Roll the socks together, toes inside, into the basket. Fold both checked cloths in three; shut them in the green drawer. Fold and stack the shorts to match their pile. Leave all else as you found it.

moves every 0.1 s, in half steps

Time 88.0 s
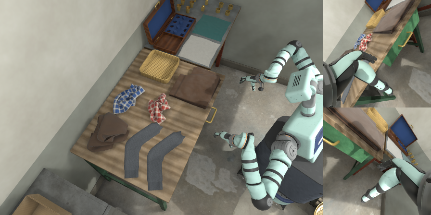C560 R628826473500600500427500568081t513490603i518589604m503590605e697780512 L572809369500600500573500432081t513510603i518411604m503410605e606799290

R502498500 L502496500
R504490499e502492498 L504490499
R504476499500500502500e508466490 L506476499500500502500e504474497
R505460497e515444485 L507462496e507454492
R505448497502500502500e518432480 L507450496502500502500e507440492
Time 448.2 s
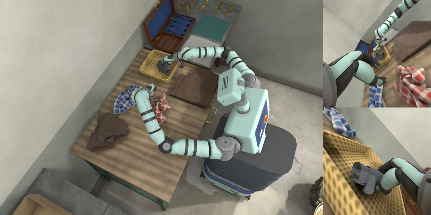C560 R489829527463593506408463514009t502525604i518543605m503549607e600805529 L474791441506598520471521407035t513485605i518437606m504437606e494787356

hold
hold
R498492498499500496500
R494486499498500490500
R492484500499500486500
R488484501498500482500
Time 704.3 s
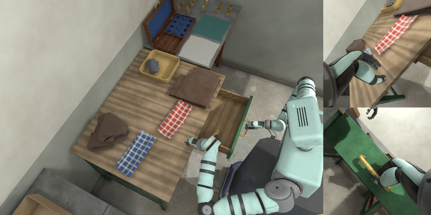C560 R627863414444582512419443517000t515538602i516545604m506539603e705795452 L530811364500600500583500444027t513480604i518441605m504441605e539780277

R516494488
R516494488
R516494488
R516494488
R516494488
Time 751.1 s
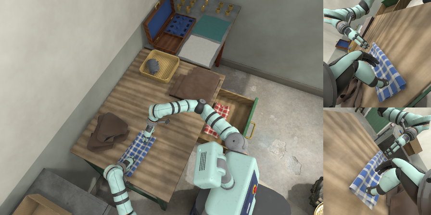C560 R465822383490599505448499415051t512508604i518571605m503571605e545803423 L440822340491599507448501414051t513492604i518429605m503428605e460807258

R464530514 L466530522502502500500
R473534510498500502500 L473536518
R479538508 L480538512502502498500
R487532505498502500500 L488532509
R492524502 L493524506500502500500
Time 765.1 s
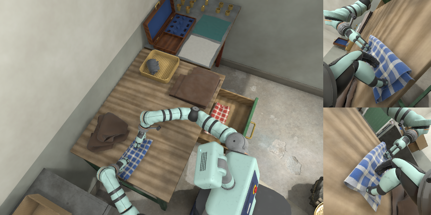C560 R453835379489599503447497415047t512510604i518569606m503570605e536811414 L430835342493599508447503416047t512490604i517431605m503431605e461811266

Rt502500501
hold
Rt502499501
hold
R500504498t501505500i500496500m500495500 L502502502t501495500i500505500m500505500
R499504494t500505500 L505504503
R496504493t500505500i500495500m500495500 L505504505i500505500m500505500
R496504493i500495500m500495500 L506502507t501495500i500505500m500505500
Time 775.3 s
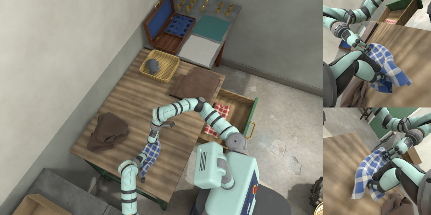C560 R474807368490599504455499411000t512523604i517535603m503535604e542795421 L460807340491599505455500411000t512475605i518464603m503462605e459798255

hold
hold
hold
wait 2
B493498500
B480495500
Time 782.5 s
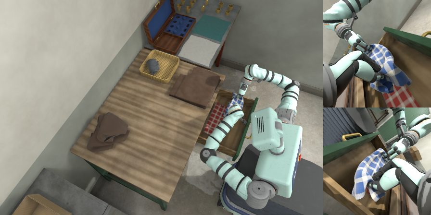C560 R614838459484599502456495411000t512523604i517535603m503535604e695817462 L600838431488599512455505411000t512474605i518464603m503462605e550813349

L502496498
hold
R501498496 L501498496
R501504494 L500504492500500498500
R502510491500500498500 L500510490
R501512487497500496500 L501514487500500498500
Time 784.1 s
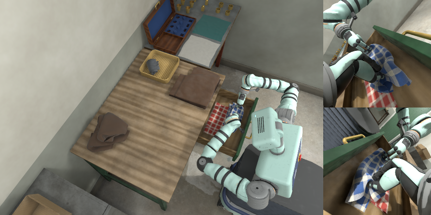C560 R614850447493600499455496411000t512523604i517535603m503535604e696822460 L601850419497600506456504410000t512474605i518464603m503462605e546822341

R501510475499500496500 L499510474
R501508475499500494500 L501510473497502496500
R501506477 L501508477497502496500
R502504481500500498500 L500504482498500498500
R502502489500500498500 L499500488
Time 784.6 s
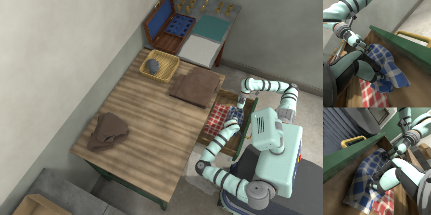C560 R615853441497600498455497411000t512523604i517535603m503535604e695823460 L600853413499600504455503411000t512474605i518463603m503462605e544825336

R501498494 L501498494
hold
hold
R501500496 L501500496500500498500e503512495
R503502493500500498500 L500502492
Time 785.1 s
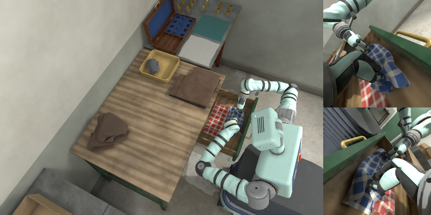C560 R615854441497600498455497411000t512523604i517535603m503535604e695823460 L601854413500600504455503411000t512474605i518463603m503462605e544826335

R502506489497500496500 L501506487499500496500
R501508487 L501510485497500496500
R501510485499500496500 L501512484497500496500
R501512485499500496500 L501512484497500496500
R501512485497500496500 L501512484497500496500
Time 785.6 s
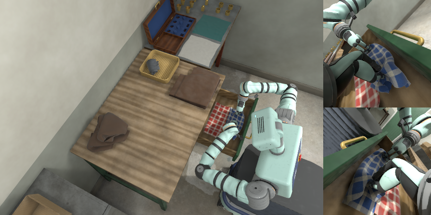C560 R615857438500600496455497411000t512523604i517535603m503536604e694824460 L601857409503600502455503411000t512474605i518463603m503462605e543829332

R501512487497500496500 L501512485499500496500
R501512487499500496500 L499514486499500494500
R499514488499500494500 L497516486497500495500
R499514488 L497514486497500496500
R500514490497500496500 L499514488497500496500
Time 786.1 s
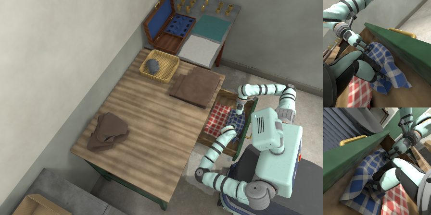C560 R615862434505600494455497411000t512523604i517535603m503536604e693826460 L600862406508600500456503410000t512474605i518463603m503462605e543833328

R500514490497500496500 L499514488
R500512492499500496500 L498514490499500496500
R499508494 L498510492
R499506494500500498500 L499508494
R501502496 L499504494
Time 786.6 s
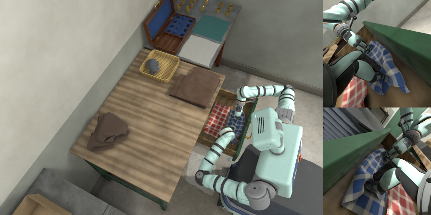C560 R614866432508599492455497411000t512523604i517535603m503536604e691827460 L600865404510599499456504410000t512474605i518463603m503462605e543836325

hold
L500502498498500498500
hold
L501500496500500500500
L501500496
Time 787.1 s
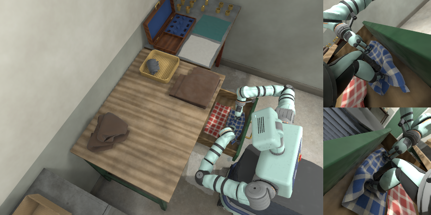C560 R614866432508599492455497411000t512523604i517535603m503536604e691827460 L600865404511599499456504410000t512474605i518463603m503462605e543835325

hold
R502498500500500502500t504529489i498486492m501494496 L499500496502500500500t505467485i497516491m501508495
R505498505499500504500t502514496i500504500m500510500e505510493 L498500490504500501500t502484494i500498499m500493500
R506498507499500504500t501493501i501528504m499526502e506512491 L498500488t501508500i501475503m500476502
R503496505t501482501i501532503m500529501 L498498490502500502500t500521500i501465502m500467501
R503496505t500478501i500530500m500527500 L496496493t500526500i499471499m500471499
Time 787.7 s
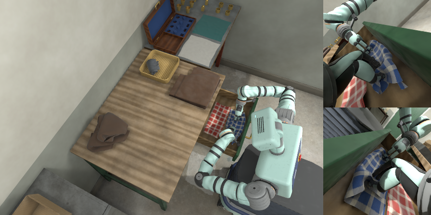C560 R615866434505599492455495411025t513519604i518557607m503557606e693829458 L599866403510599501456505411024t513479605i519443607m503442606e543836323

R505498505t500487500m501515499 L496498491500500500500t500516500m501480497
R505498503i500507499 L498498490t500505500i499495499m500494499
R505496503i500502500 L498496492i500499500m500501500
R505496505 L498496492t500499500m500503501
R503496505 L498496492i500502501m500500501
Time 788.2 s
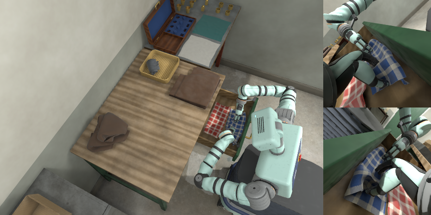C560 R616866436505599492455495411054t513506604i518572605m504572605e694828458 L599866401510599501455505411054t513494605i518427605m504427605e542836321

R503496504 L498498492t500494499i500504500m500501500
R505496503 L498498492t500490499i500507500m500503500
R505498503 L498498492t501488499i500508499m500504499
R505498503 L498496492t500493500m500504500
R503496505 L498496490i500504500m500504500
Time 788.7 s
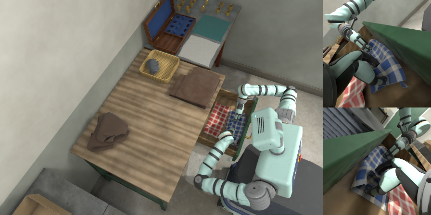C560 R617866437505599492455495411054t513506604i518572605m504572605e695827458 L598866399510599501456505411037t513482604i518435605m504430605e541836319

R503496505 L496498491m500504500
R505498503 L496498493t500501500i500502500
R505498503 L498498492m500502500
R503496504 L498498492
R503496504 L498498492
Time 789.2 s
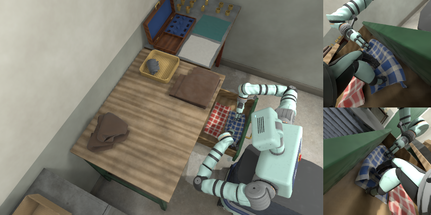C560 R618866439505599492455495411054t513506604i518572605m504573605e695827458 L597866397510599501456505411034t513483604i518437605m504434605e540836317

R503496504 L499496494t500501500
hold
hold
R502498498m499499500
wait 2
R502486498502500500500 L502486498498500500500
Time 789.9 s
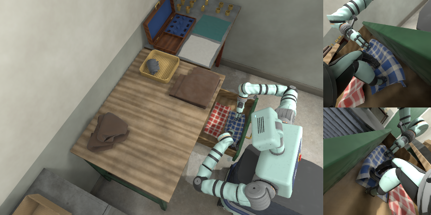C560 R618866440505599492455495411054t513506604i518572605m503573605e695827458 L597866397510599501456505411035t513484604i518437605m504434605e540836317

R500472498505500497500m500499500 L502474498495500503500t500501500
R500460498508500498500 L500462498495500505500t500507500i500493500m500496500
R500452498508500498500 L498454500495500505500t500510500i500490500m500494500
R498444498509500502500e495468515 L498446500496500509500
R496440501511500506500e494474511 L496442499496500511500
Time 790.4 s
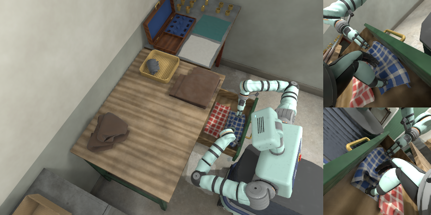C560 R617855440506600499455502411053t513506604i518572605m503572605e695819461 L596855397505600496455499410050t513492604i518429605m504429605e537826323

R495440503509500506500e492474512 L494440499498500511500
R493442506509500506500e490470512 L492440502501502512500
R493446508509498504500e488474513 L490446502499502513500
R493450508509498504500e490474512 L488450501498500511500
R493460506507500505500 L490458500499500506500
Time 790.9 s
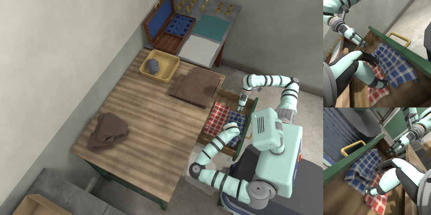C560 R615841442501600507456507411053t513506604i518572605m503572605e693811464 L593842398495600495455493411053t513494604i518428605m504428605e534810329

R495470503505500503500 L492470500501500506500
R498482502 L496482499501500504500
hold
R502496498
hold
R501498496t500503500i500497500m501497500
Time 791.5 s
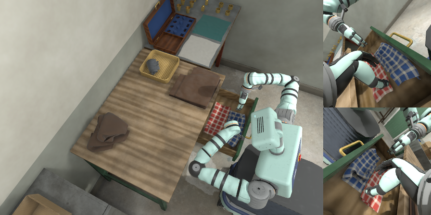C560 R614837443499599510456509411053t513506604i518572605m503572605e692809465 L592837398491599495455491411053t513494604i518428605m504428605e533806330

R501504494t500506500i500495500m501495500
R498512490498500500500i500495500m500495500
R497520486496500501500t500505500i500495500m500495500
R496526482494500499500t500504500i500495500m500496500
R496530480494500499500i500498500m500499500
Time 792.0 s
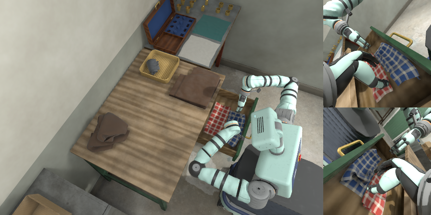C560 R613843440500600506456506411039t513513604i518565605m504565605e692811465 L592837398491599495455491411053t513494604i518428605m504428605e533806330

R496534482494500501500t501513498i500491499m500496499
R496534482492500502500t500501500i500498500m500499500
R496534482492500500500t501511498i500492498m500495499
R497536486494500499500t499496501i500503501m500500501
R498536488494500501500i500504501
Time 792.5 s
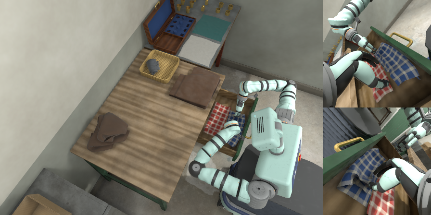C560 R612854436500600500456500410028t513520604i518560605m504562605e692818463 L592837398491599495455491411053t513494604i518428605m504428605e533806330

R499538488495500503500i500505501e501542485
R500538490496502503500t500497500m500501500e502544481
R500534490496502503500 Le502510500
R500530490496500503500
R498524492496500503500
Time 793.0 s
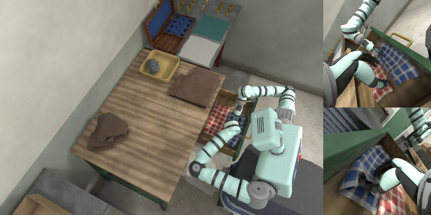C560 R611864434497600495455494411035t513516604i518563606m504563605e693829459 L592837398491599495455491411053t513494604i518428605m504428605e534807330

R497516495
R499506494498500500500
hold
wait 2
R502498500
hold
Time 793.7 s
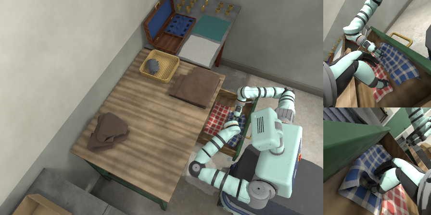C560 R611866433497600494455493411035t513516604i518563606m504563605e693831457 L592837398491599495455491411053t513494604i518428605m504428605e534807330

R502500498
hold
R500500498
hold
hold
Rt500499501
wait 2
R502500500t501494500i500505500m500505500
R503500504t501487500i500510500m500511500
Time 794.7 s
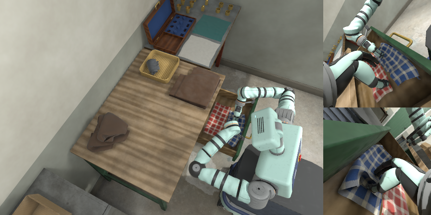C560 R611866433497600494455493411035t513516605i518563606m504563605e692831458 L592837398491599495455491411053t513494604i518428605m504428605e534807330

R506500507t501479499i500515500m500515500
R505500505t501477498m500512500
R505500505t500480498
R505500505t500487498
R505500503t500493498
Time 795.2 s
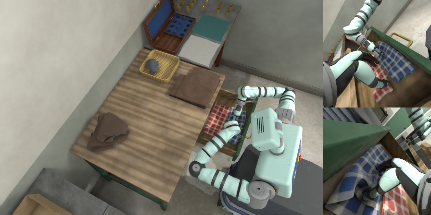C560 R612866435497600494455493411076t513491603i518579606m503579605e693830457 L592837398491599495455491411053t513494604i518428605m504428605e534807330

R503500504t500506501i500498500m500498500
R503498505t500520503i500491501m500495500
R505498505t501531502i499485500m500491499
R505500503t501528501i499487500m500492499
R502502502t501516499i500494499
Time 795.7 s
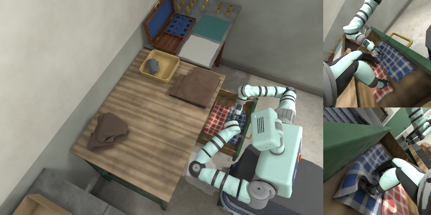C560 R613866436497600494455494411044t513512606i517566606m504571605e694829457 L592837398491599495455491411053t513494604i518428605m504428605e534807330

Ri500497499m500494500
R502500498t500506498i500493499m500489500
R502498498t500503499i500495499m500491500
Rt500501500
Ri500499500m500497500
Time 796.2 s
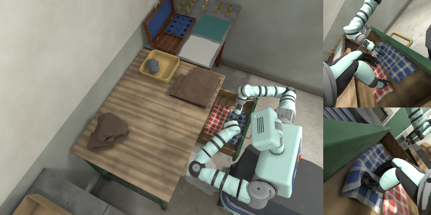C560 R613866437497600494455493411027t513519604i517559604m504560605e694830457 L592837398491599495455491411053t513494604i518428605m504428605e534807330

R502498498t500499500
hold
Rm500498500
Rt500499500
hold
R502496498
R500494498t500498500
R500492498
R502492498
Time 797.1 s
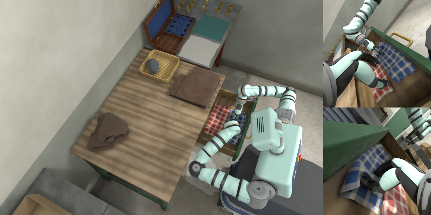C560 R613866437497600494455493411028t513518604i517558605m504557605e694829457 L592837398491599495455491411053t513494604i518428605m504428605e534807330

R502492500i500504501m500505501
R500492500t500494501i500509501m500511501
R500492498500498502500t500488500i500514500m500516500
Rt500483500i500516500m500517500
Ri500513500m500513500
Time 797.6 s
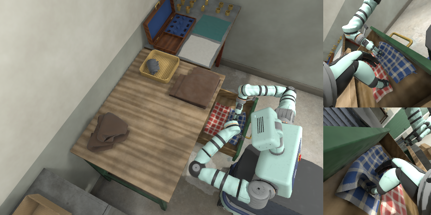C560 R613865437496600494456493410053t513507604i517572606m504573605e694829458 L592837398491599495455491411053t513494604i518428605m504428605e534806330

R502496498t500492500
hold
hold
R502494498502500500500 L505502503t500493500i500506500m500505500
R502492498 L508508511502500498500
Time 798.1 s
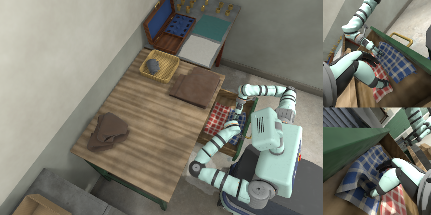C560 R613864437496600494456493410068t512499604i517580606m504580606e694828458 L592837398491599495455491411051t513492604i518429605m504429605e534807330

R500490500 L513514516503500495500i500506500m500505500
R500488502502500498500 L516520519505500495500t500495500i500505500m500505500
R500484502 L517524521505500493500i500504500m500504500
R500482502504500499500 L517526521505500493500t500496500i500505500m500504500
R501482504 L519528521505500495500t500497500m500504500
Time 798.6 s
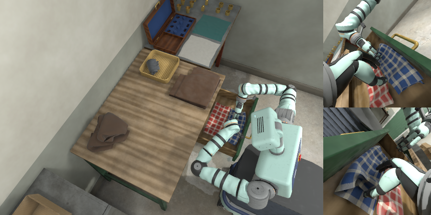C560 R613861438498600496456495410068t512499604i517580606m504580606e694826459 L596844405497600498455497411035t513484604i518438605m504437605e537815333

R501482506502500500500 L519528521505500495500t500497500i500504500m500504500
R502480510 L517530521503500493500t500497500i500504500m500504500
R501478512 L516530519t500497500m500504500
R501478516 L518528517500500498500t500496500i500504500m500504500
R502480518 L515526513499498496500m500504500
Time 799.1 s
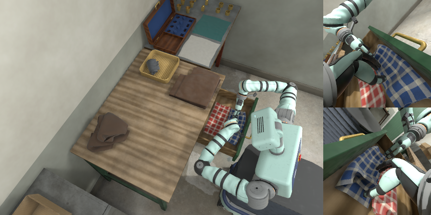C560 R613856441498600497456496410068t512499604i517580606m504580606e693821461 L601853411501600499455499411024t513480604i518443605m504443605e542823336

R501484516 L512522510t500496500i500503500m500504500
R501486512 L508516507t500496500i500503500m500504500
L505506503i500504500m500504500
Lt500496500m500504500
Lt500496500i500504500m500504500
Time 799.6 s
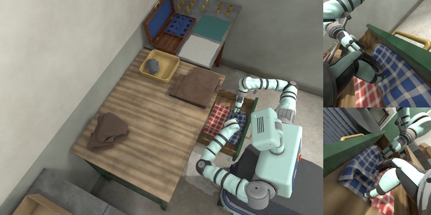C560 R613854444498600497456496410068t512499604i517580606m504580606e693819462 L603857413503600499456500410014t513475604i518448605m504449605e545826337

Li500504500m500504500
Lt499496500i500504500m500504500
Lt499496500i500504500m500504500
Rt504502501i501502499 Lt500496500i500504500m500505500
Rt526516500i501513496m500508500 Lt500496500i500504500
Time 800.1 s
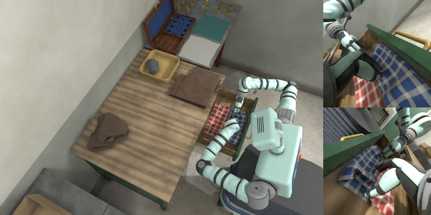C560 R613854444498600497456496410068t513499605i517580606m504580606e693820462 L603857413503600499456500410002t513469604i518454605m504455605e545826337

Rt545539490i503524490m500523498 Lt500496500i500504500
Rt543559474i504532483m500534491 Lt500496500i500503500
Rt517568462i504527481m500535484
Rt491555465i502517485m500526483 Lt500496499i500503499m500502500
Ri501508491m500513490 Li500504499
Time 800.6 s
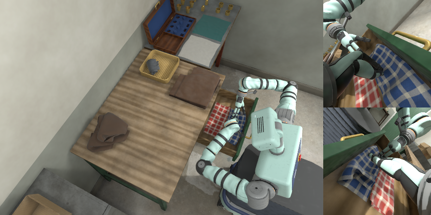C560 R613854444498600497456496410033t561574570i522616586m503622592e693820462 L603857413503600499456500410000t513466605i518457606m504458605e545826337

Rt488511494i499501499m500503497
Rt496497504i495484513m500485510 Lt501496499m500501499
Rt495483510i492456523m500440515 Li499504499
Rt487471510i494434518m501417488
Rt477463502i497441506m502432464
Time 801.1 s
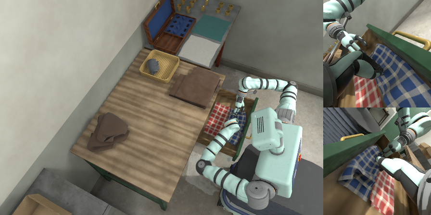C560 R613854444498600497456496410000t546576572i515589604m503587605e693820462 L603857413503600499456500410000t513466605i518458605m504459605e545826337

Rt477468496m502468464
Rt482478495i501487497
Rt491490497i501495499m500498494
Rt495497497m500500495
R502500498t499499498 L502500500
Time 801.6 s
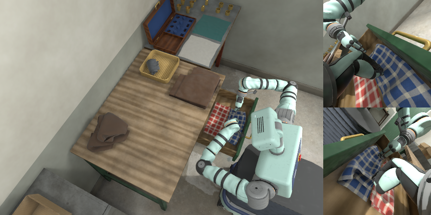C560 R613854444498600497456496410000t520538570i515541605m505536565e693820462 L603857413503600499456500410000t512466605i517458605m504459605e545826337

R504504497t499499499 L502506502
R504512497498500500500t499499499 L505510505
R504518497496500503500 L506514507
R504522497496500503500t499500499 L506518507
R505524497494500501500 L506520507
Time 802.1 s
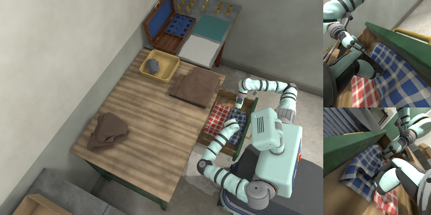C560 R613859444497600494456493410000t518537568i515540605m505537563e694823460 L604861415503600499456500410000t512466605i517458605m504459605e547828338

R504524499 L505518505
R502524498e498528488 L503516504t500496498i500503499e512518498
R500520498500500502500e496524491 L502512500e509516496
R502514498e497514495 L502508498t501490497i499507498m500504499
R502508498 L502504498500500500500t503479490i498515493m500508496
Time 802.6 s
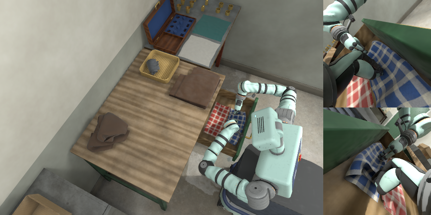C560 R614866444496600492456491411000t518537568i515540605m505537563e694829457 L604866416503600499456500410000t512465604i518458605m504459605e549832338

Lt505469483i498522488m501511494
Lt506469482m501510494
Lt506472483i497520488
Lm502510494
hold
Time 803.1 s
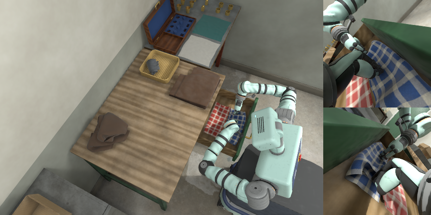C560 R614866444496600492456491411000t518537568i515540605m505537563e694829457 L604866416503600498456500410000t511460602i518463604m504461604e549832338

L500498498t506474484i497518489
R502498498 L500500498
R502500498
L502500498
hold
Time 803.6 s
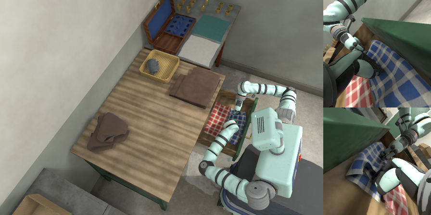C560 R614867444496600492456491411000t518537568i515540605m505537563e694829457 L604866416503600499456500410000t511460602i518463604m503461604e549832337

hold
L502498500
hold
Ri499500500
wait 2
R502500500
